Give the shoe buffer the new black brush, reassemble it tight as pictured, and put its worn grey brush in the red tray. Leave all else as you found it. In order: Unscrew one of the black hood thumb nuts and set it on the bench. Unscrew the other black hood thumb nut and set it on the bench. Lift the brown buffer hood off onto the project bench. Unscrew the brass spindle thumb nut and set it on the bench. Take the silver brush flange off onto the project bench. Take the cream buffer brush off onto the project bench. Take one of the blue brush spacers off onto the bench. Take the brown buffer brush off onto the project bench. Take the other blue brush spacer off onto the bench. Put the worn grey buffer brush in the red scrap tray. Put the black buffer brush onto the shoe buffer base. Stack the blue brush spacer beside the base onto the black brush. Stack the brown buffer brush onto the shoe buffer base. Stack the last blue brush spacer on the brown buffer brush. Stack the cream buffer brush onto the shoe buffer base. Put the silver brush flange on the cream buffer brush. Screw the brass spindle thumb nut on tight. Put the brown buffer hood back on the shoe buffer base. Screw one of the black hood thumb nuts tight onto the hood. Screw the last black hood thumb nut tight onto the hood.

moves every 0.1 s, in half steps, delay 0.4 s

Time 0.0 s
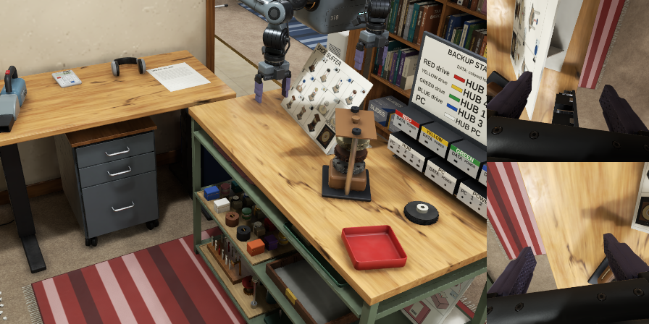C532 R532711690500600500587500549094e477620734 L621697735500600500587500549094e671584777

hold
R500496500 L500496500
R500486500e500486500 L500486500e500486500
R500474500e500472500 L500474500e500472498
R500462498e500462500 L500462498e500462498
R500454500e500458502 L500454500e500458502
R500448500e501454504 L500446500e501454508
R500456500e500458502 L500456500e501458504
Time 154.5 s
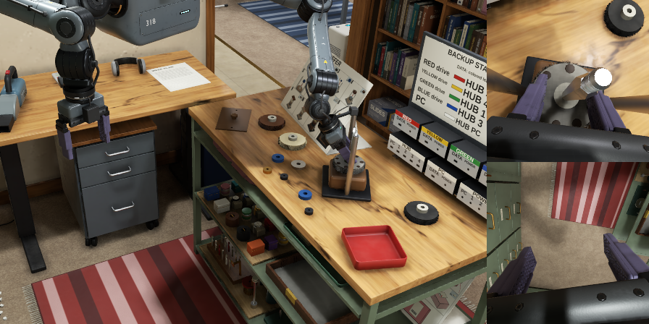C532 R417673538500600500565500576094e350583560 L600741648561579493488500401056e563635712

hold
L500500500500500500460
L500500500500500500470
hold
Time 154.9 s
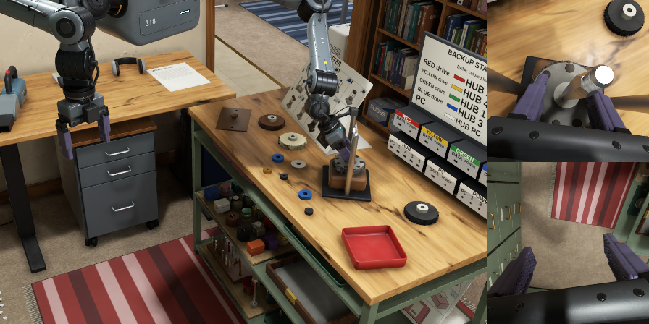C532 R417673538500600500565500576094e350583560 L600742648561579493488500401050e563636712

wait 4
L500474500
L500446500
L500420500e511460521
L500402500e512454525
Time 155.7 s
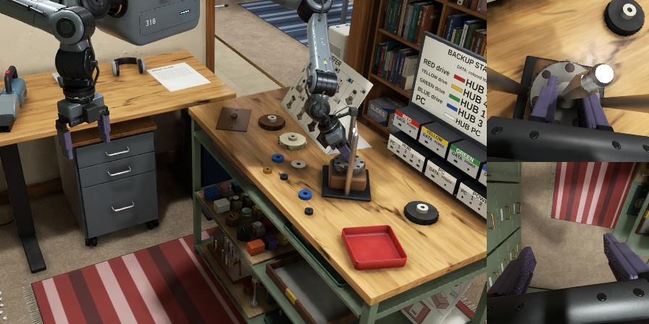C532 R417673538500600500565500576094e350583560 L600742648561579493488500401029e563636712

L502394500e512450525
L502394500
L500394498
L496394501500500500500
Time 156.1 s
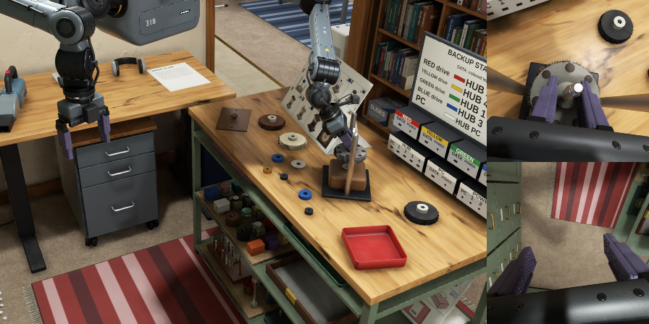C532 R417673538500600500565500576094e350583560 L600728648561579493488500401029e565630716

L474398500500502500500e503454506
L447408500500504500500e503438491
L419432496502506500500e503422467
Re500500500 L405458498502506502500e498418448
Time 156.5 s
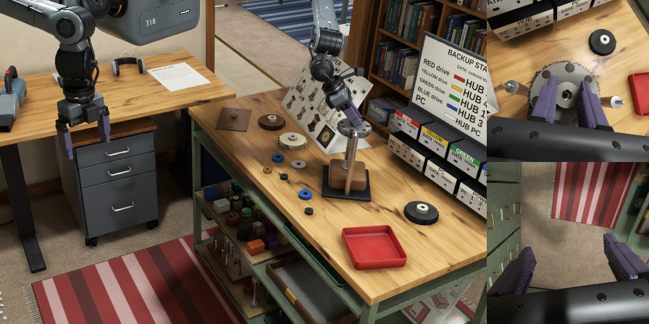C532 R417673538500600500565500576094e350583560 L600705648561579492488500401029e566620721

L429500500e497446450
L464534505502502500500e496482462
L486526500e499494478
hold
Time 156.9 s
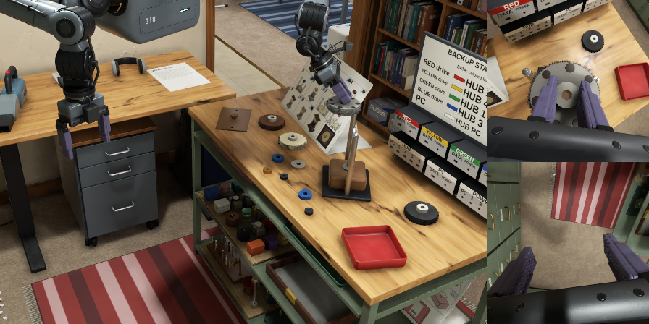C532 R417673538500600500565500576094e350582559 L586687647561579489484499401029e567607719

hold
hold
B500501499
B504504492
